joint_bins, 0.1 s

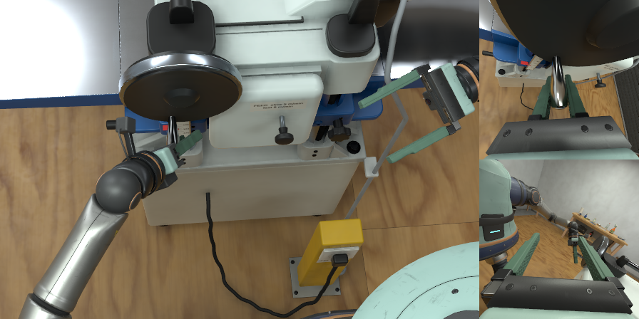R joints 55 25 -24 90 -49 89 -69, 392 -44 1122, -42 91 -7, 85 41 34, 80. L joints 18 65 -15 121 -107 55 48, 484 242 913, 61 -48 -63, 0 -80 61, 24. Torso joints 278. Camera -32 241 2117, 36 -7 -93, -8 -100 4

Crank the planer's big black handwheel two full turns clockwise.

128 128 128 128 128 128 128 255 126 129 132 127 131 129 126 174 127
